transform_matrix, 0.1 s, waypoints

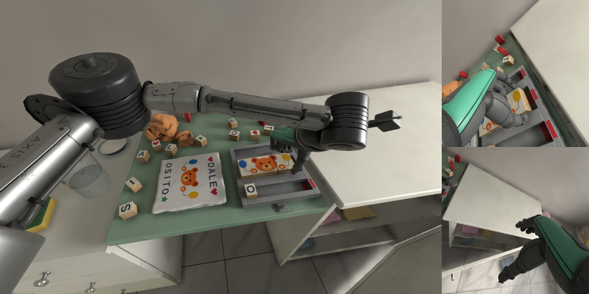R 353 -408 312, 0 0 -100, 100 0 0, 96, tips 15 -12 123, 21 106 124, 4 106 125, -13 107 122, -28 104 102. L 530 -59 41, 0 1 -100, -93 -37 -1, 39, tips 15 -10 124, 15 -83 125, 6 -44 64, -10 -43 56, -22 -41 51. Base. Head 15 28. Camera 212 23 376, 68 22 -70, 24 -97 -7
right matrix: 0.000 1.000 0.000 0.353 1.000 0.000 0.000 -0.408 0.000 0.000 -1.000 0.312; gripper: 0.096; thumb: 0.015 -0.012 0.123; index: 0.021 0.106 0.124; middle: 0.004 0.106 0.125; ring: -0.013 0.107 0.122; little: -0.028 0.104 0.102
left matrix: 0.369 -0.930 0.004 0.530 -0.930 -0.368 0.014 -0.059 -0.012 -0.009 -1.000 0.041; gripper: 0.039; thumb: 0.015 -0.010 0.124; index: 0.015 -0.083 0.125; middle: 0.006 -0.044 0.064; ring: -0.010 -0.043 0.056; little: -0.022 -0.041 0.051
base: 0.000 0.000 0.000
head: 0.255 0.492

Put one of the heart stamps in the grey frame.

left matrix: 0.373 -0.928 0.002 0.529 -0.928 -0.373 0.000 -0.037 0.001 -0.002 -1.000 0.077; gripper: 0.041; thumb: 0.015 -0.007 0.124; index: 0.015 -0.085 0.125; middle: 0.006 -0.043 0.072; ring: -0.010 -0.041 0.063; little: -0.022 -0.039 0.056
base: 0.000 -0.001 -0.001
head: 0.248 0.492
